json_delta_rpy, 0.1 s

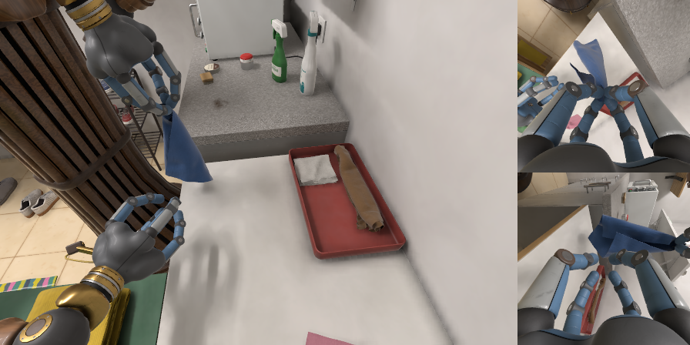R 506 -229 964, -11 95 -27, 68 28 68, 34, tips 0 -27 179, 27 0 179, 0 27 179, -27 0 179. L 472 -81 1141, 21 20 -96, -46 89 8, 6, tips 0 14 175, 12 0 174, -1 -12 174, -10 3 173. Base. Camera 834 -444 1419, -26 62 -74, 94 33 -5

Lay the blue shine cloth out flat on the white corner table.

{"right": {"position": {"x": 0.8, "y": 1.1, "z": 1.5}, "rotation": {"roll": -0.2, "pitch": 0.0, "yaw": 0.3}}, "left": {"position": {"x": -0.1, "y": 0.1, "z": -0.3}, "rotation": {"roll": 0.0, "pitch": 0.0, "yaw": 1.8}, "grip": 0.00}}
